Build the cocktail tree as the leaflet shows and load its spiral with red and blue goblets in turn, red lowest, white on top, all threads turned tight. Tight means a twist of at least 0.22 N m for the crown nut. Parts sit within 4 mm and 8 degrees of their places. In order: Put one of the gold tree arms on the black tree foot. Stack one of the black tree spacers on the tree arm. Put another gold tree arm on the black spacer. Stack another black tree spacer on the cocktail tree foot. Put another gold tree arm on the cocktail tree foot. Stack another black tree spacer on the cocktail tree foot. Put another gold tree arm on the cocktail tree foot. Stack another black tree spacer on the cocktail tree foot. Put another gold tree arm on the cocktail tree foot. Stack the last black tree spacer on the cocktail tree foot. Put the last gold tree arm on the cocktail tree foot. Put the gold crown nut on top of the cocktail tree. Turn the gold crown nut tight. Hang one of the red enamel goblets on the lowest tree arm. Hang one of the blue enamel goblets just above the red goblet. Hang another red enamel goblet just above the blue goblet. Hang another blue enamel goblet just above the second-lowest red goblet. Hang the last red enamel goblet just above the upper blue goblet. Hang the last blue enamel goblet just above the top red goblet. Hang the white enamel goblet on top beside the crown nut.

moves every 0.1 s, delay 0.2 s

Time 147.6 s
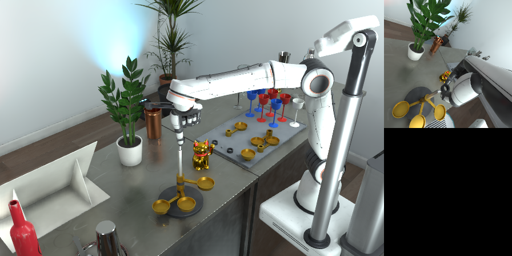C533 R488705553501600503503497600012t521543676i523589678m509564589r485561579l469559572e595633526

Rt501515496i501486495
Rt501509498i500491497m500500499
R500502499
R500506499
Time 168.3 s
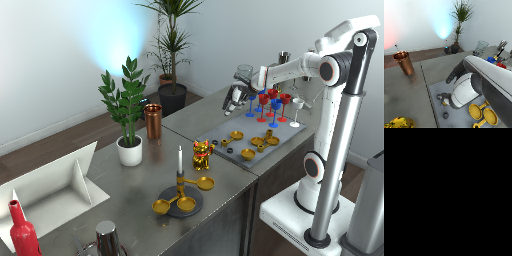C533 R540730651453588496490500600025t521534676i522599679m509562603r486556592l470554583e616630537

R502518505500490501500m500500501
R501522505500490501500
R501528505501490501500t500501500
R502537504501494501500
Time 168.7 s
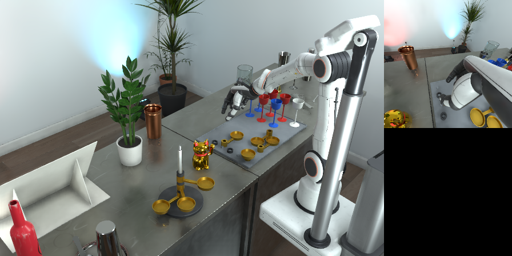C533 R541738653455588488476500597027t521533676i522600679m509562605r486557593l470555585e613631547

R502544503500498500500
R502543502
R501535500
R501525499
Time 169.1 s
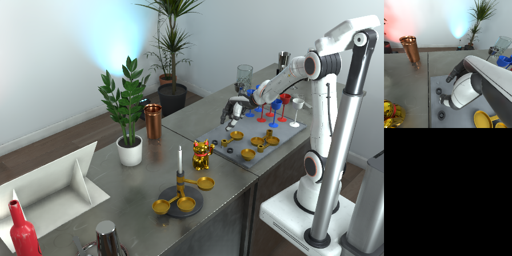C533 R541754655455588486470500595026t521534676i522600679m509562605r486557594l470555585e610634556

R501518498
R501510499
R501503499
hold
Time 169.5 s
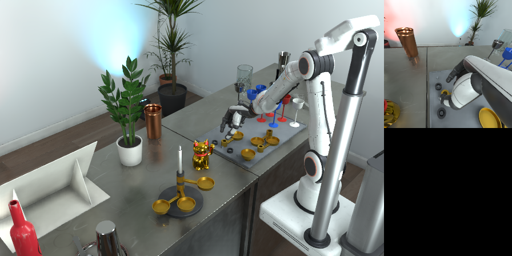C533 R541764655455588486470500595026t521534676i522600679m509562605r486557594l470555585e608637564

hold
R501505498
R501511498
R501515498
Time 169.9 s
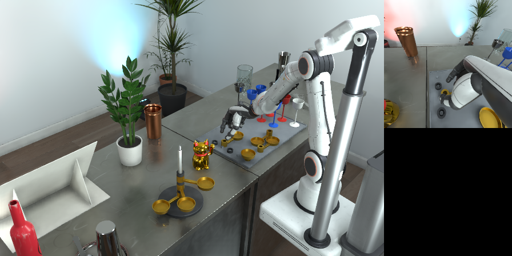C533 R541765655455588486471500596026t521534676i522600679m509562605r486557594l470555585e607638565

R501515498
R501514498
R501511499t500501500i499495499
R501508499t500503500i499493499
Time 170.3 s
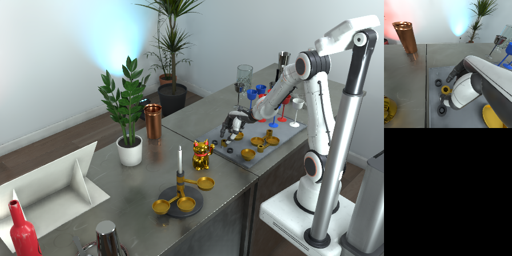C533 R541772654455588486470500596026t521534676i522600679m509562605r486557594l470555585e606640569

R501506499
Rt500503501i500495500
Rt500503500i501496500
Rt500503500i501495500
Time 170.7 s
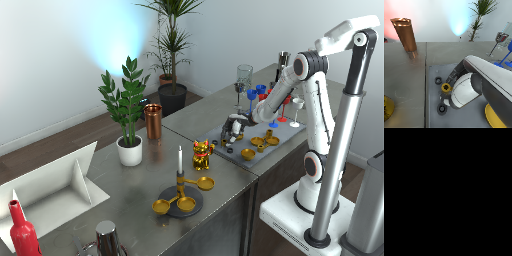C533 R541775654455588486470500596020t521536676i521595678m509562605r486557594l470555585e605641571

Rt500505500i501495500
Ri500496500
Rt500504500i500495500
Rt500501500i500498500
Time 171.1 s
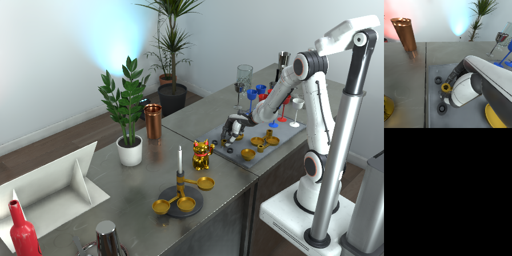C533 R541775654455588486471500596013t521541677i522590679m509562605r486557594l470555585e605641571

Rt501510497i502489496m500500498r500500498l500501498
R500499499t502520494i503479493m500499495r500500496l501500496
R500492499t503527491i504473489r500500496l501501496
R500482500i504474490m500500495r500500496l501501496
R500473499t503526492i504473490m500500495r500501496l501501496
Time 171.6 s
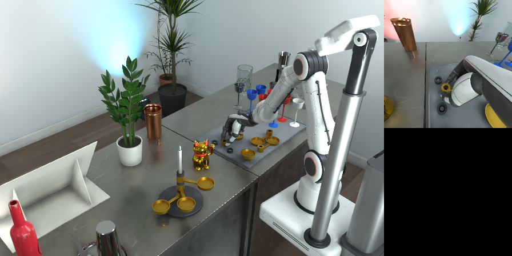C533 R541775654455588486471500596011t521542676i523587678m509562603r486557592l470556583e605641571

R500467498r500501496
R499461495m500500496r500501496l500501497
R498455492m500500496r500501496l500501497
R497452488
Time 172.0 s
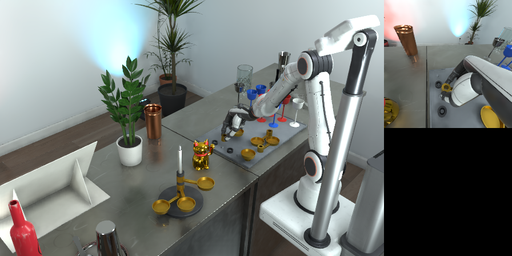C533 R541765654455588486471500596010t521543676i522587678m509561597r486557586l470557578e607638564

R495449484m500500496r500501496l500501497
R493449479500500500500
R492449475m500501497r500502498l500501498
R489451470
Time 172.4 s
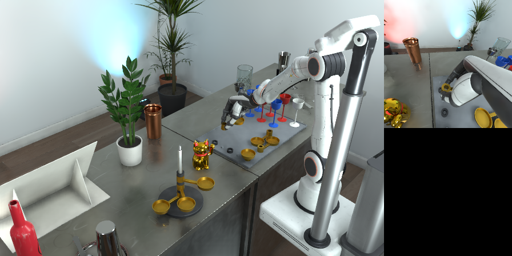C533 R539742648455588487472499596010t521543676i522587678m509562592r486558581l469558574e614631544

R487453466499500500500m500502498r499502499
R485456462
R483458458
R481463455
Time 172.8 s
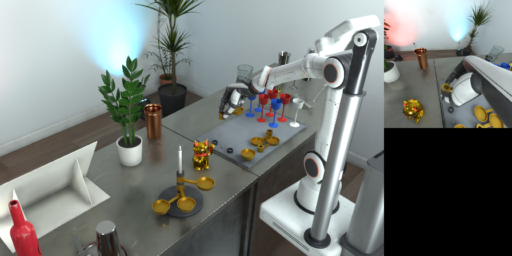C533 R535724637454588488473499596011t521543676i522587678m509563590r486560580l469559573e619629529

R480467454499500499500
R479471453
R477474452
R475479450499500500500
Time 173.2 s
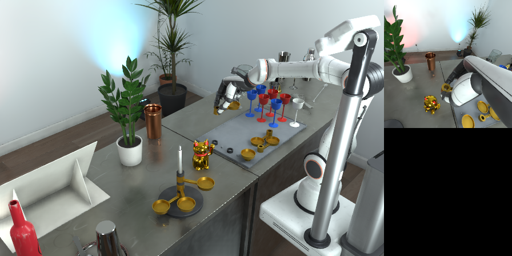C533 R527708618454588489474499597011t521543676i522587678m509564589r485561580l469559572e630631515

R474483449
R472487447
R471490447
R469495446498500499500
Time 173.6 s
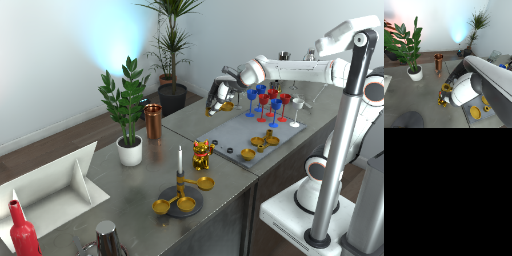C533 R517699597454588490476498597011t521543676i522587678m509564589r485561580l469559572e642634513

R468500446
R469505450499499500500
R470508453
R473510460499499500500
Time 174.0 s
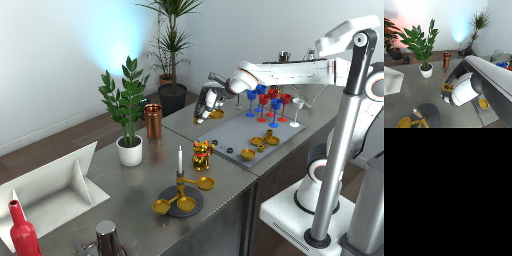C533 R504696574454588490478499597011t521543676i522587678m509564589r485561580l469559572e644633522

R478512469
R484512478
R490511485
R496507492
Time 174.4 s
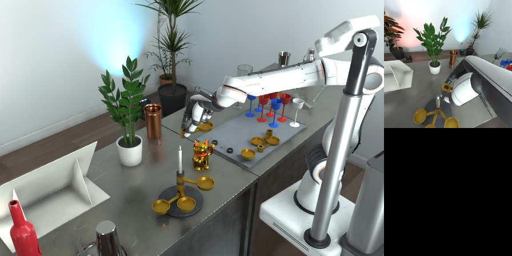C533 R491701556454588491478499597011t521543676i522587678m509564589r485561580l469559572e633630529

hold
hold
hold
R501499501
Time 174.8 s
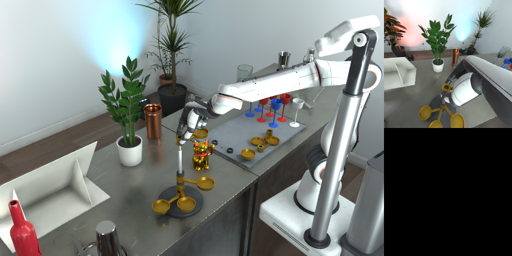C533 R489703552454588490477499597011t521543676i522587678m509564589r485561580l469559572e632630529

hold
R501499502
hold
hold
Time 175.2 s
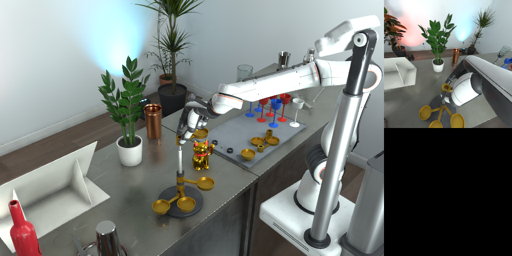C533 R489703553454588489477500597011t521543676i522587678m509564589r485561580l469559572e632630529

hold
R500500501501500497500
R499502501501499494500
R499508500501499494500
R500512500t502526491r500501499
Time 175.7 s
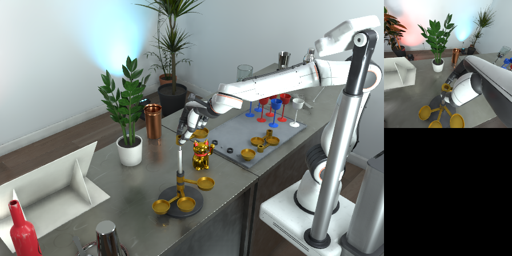C533 R489704553455589490477500597011t521543676i522587678m509564589r485561580l469559572e631630529

R502513500500500499500
R502511501
hold
hold
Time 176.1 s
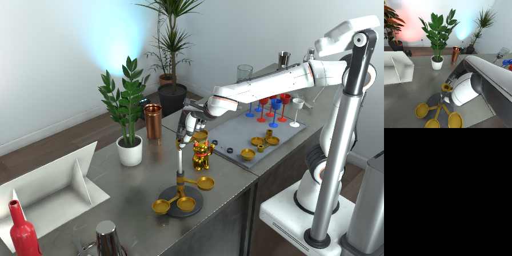C533 R489709553461591490476500597011t521543676i522587678m509564589r486561579l469559572e627629529

hold
hold
hold
R501500500501500500500
R501501500501501500500
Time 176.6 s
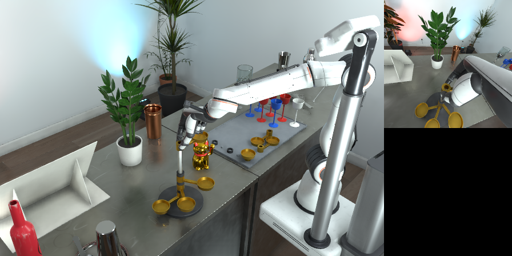C533 R489710553461591490476500597011t521543676i522587678m509564589r486561579l469559572e627629529

R501503500
R501504500
R502505500
R502505501
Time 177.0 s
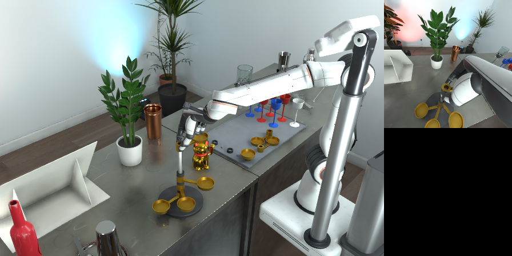C533 R489711553460591491477500597011t521543676i522587678m509564589r486561579l469559572e626629529

R502504501
hold
hold
hold
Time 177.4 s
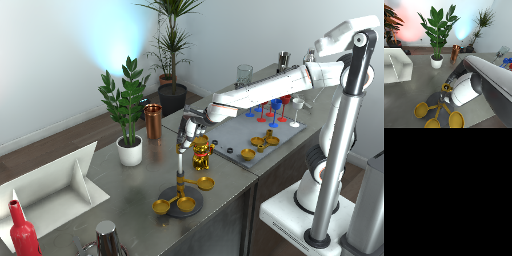C533 R489713553460591491477500597011t521543676i522587678m509564589r486561579l469559572e626629529

R501505500
R501512501
R502518501
R502520501
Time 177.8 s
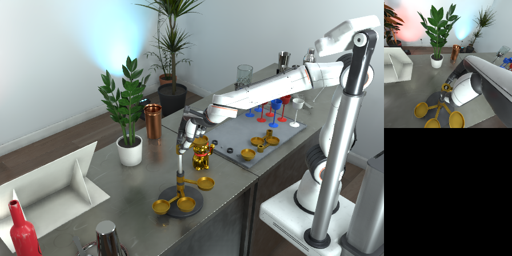C533 R489715553460591491477500597011t521543676i522587678m509564589r486561579l469559572e625629529

R502523501
R503526501
R502525501t501526492
R502523501
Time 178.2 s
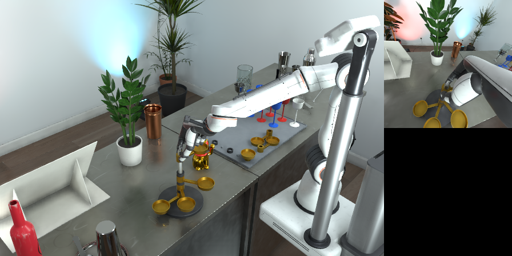C533 R489725553460591491477500597011t521543676i522587678m509564589r486561579l469559572e622629529

R503519501
R503516501
R503511501
R502509501t500520494i503480493
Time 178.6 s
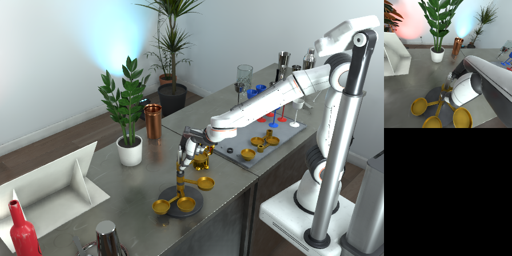C533 R488735553460591491476500597011t521543676i522587678m509564589r486561579l469559572e617629529

Rt500507498i501493498
R503501501t500499500i500501500
Rt500499500i500501500
Rt500499500i500502500
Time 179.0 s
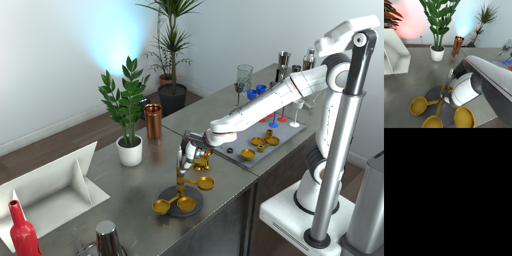C533 R488738553460591491477500597012t521542676i522588678m509564589r486561579l469559572e615629529

Rt500498500i500502500
Rt499495500i499507500m500499502r500499502l500499502
Rt499491500i499509500m500500503
Rt500494500m500498510r500497508l501497507
Rt500498500m500499506r500498505l501499505
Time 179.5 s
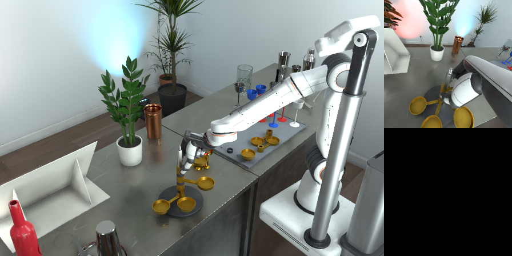C533 R489738553461591491477500597018t521539676i522592678m509564589r486561580l469559573e615629529

Rm499499510r500496506l502497505
Rm499500507r500497505l501498504
Rm500500507l501498504
Rr500500503
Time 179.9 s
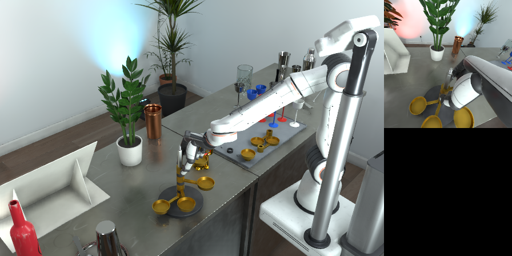C533 R489738553461591491477500597026t521533676i521599678m509562598r486557587l469556579e615629529

Rr500501502l500501502
R501497501r500501502
R505489500r500501502l500501502
R511481501
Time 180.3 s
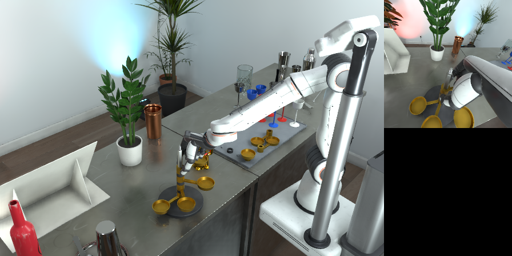C533 R489738553461591491477500597026t521534676i521600678m509562605r486556592l470555583e615629529

R521479509r500501501
R530481519
R537486529
R542492536
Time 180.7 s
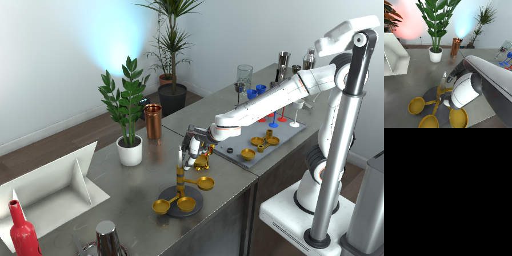C533 R495731556460591491477499597026t521534676i521600678m509562605r486557594l470555585e628630528

R541497541500501498500
R540500543501503496500
R537503545502504494500
R535505547503504492500
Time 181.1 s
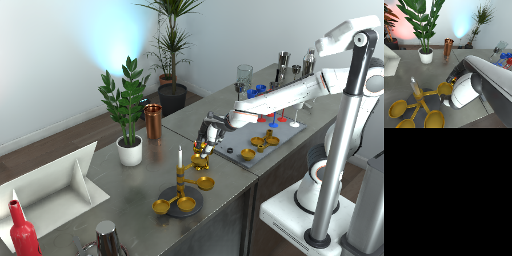C533 R511728569461592491477500597026t521534676i521600678m509562605r486557594l470555585e641632524

R533507549502505491500
R531509550502506490500
R528512550503506490500
R526514550503506489500
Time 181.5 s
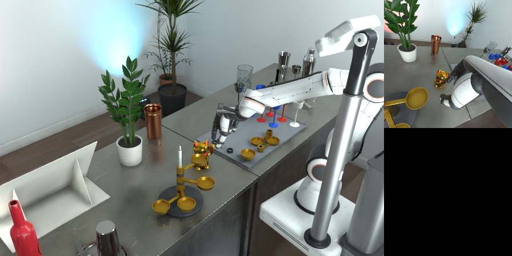C533 R527730590470595494482501598026t521534676i521600678m509562605r486557594l470555585e641633517

R524517552503506489500
R521520552502506490500
R518525550502505491500
R515530548503505491500
